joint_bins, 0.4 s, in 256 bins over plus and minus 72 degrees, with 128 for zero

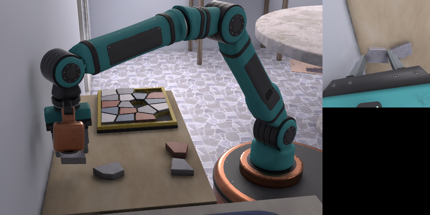R joints -38 30 67 0 82 -66, 765 548 873, 0 0 -100, -97 -24 0, 61. Camera 548 1505 1423, -2 -91 -41, -100 2 -1

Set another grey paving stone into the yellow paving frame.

134 112 151 128 120 149 133
